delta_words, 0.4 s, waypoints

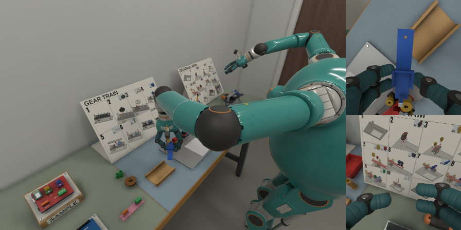R 340 352 1148, -73 63 27, 33 -1 94, 30, tips 0 -24 129, 12 23 131, -12 23 131. L -19 493 569, 7 100 -1, -100 7 2, 24, tips 0 20 145, 12 -21 147, -12 -21 146. Base. Camera 589, -1 51 86, 100 2 0

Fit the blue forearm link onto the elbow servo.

R right 1 down 1 near 1t500499500i500500500m500500500 L right 30 up 20 away 30 cw 32 close 14t500478491i500518494m500516494
